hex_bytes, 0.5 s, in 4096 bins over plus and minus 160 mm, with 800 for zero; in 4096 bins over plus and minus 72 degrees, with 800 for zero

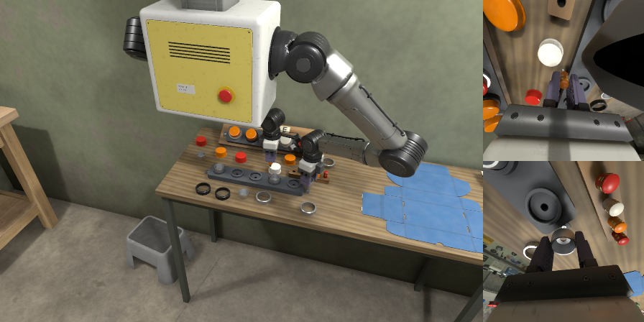R 248 850 991, 0 100 0, 65 0 76, 40. L 110 822 1095, 1 100 0, -24 0 -97, 15. Base. Camera 914, -1 61 79, 100 1 0

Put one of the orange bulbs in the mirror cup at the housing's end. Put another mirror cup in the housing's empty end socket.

A1372A7C27FD7FF7A2A9A2409547B68027F87FFE33800800800
